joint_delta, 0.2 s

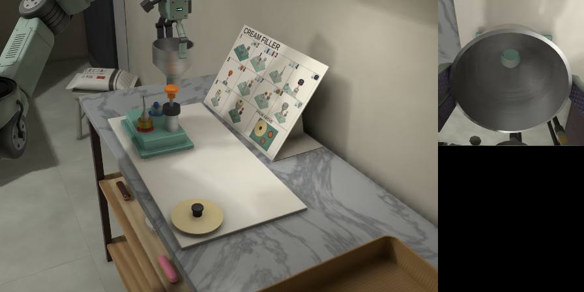R joints -50 118 69 81 64 113 151, 718 28 271, 1 0 -100, -21 -98 0, 115. Torso joints 584. Camera 79 -909 664, 56 64 -53, 77 -64 5

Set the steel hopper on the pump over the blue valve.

R426474479561501494502494
